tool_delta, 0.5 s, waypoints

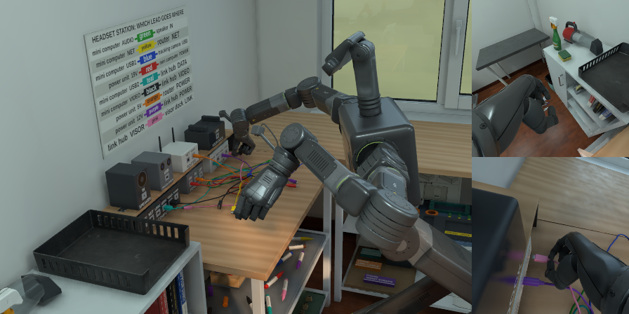R -46 890 2170, -39 92 4, 60 21 77, 0, tips 16 38 106, 19 52 109, 7 46 62, -10 43 55, -22 42 50. L -13 638 1180, -34 91 23, 57 0 82, 7, tips 17 -31 107, 18 -62 108, 6 -43 74, -10 -40 66, -22 -39 60. Base. Camera 907, -2 38 92, 100 6 0

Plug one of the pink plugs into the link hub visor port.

R503498501501499501500t503515491i503485490m500500500r500500500l500500500 L500500500500500500499t500500500i500500500m500500500r500500500l500500500 B500500500
